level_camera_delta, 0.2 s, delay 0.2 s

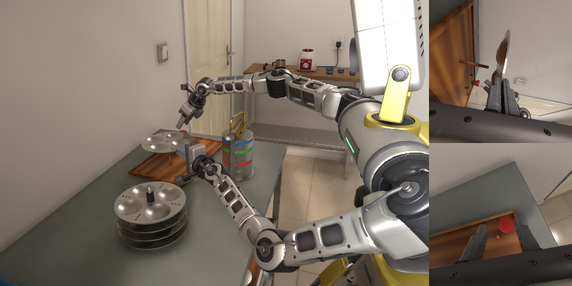R -145 499 1253, -49 83 28, 50 0 87, 46. L -124 469 939, -59 0 81, 0 -100 0, 2. Base. Camera 581, -1 43 90, 100 2 0

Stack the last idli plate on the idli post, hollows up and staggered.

R500500507501503500500 L518456430497492497498 B500500500
